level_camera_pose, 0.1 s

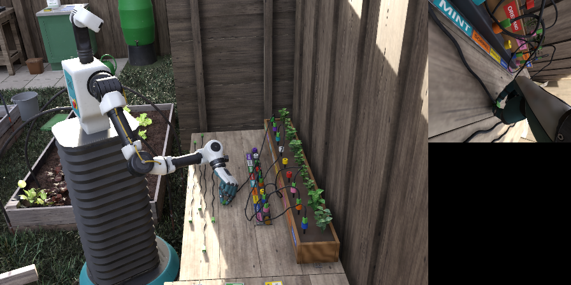R -15 1049 1460, -28 85 -45, 85 0 -53, 1, tips 15 34 124, 16 57 125, 6 44 72, -10 40 64, -21 39 58. Base. Camera 1066, -3 47 88, 100 6 0
R496762615472585455585500447001t500500500i500500500m500500500r500500500l500500500 B500500500

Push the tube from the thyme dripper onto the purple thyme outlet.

R496757616472585455585500447000t503526488i505475488m500500497r500500497l501500498
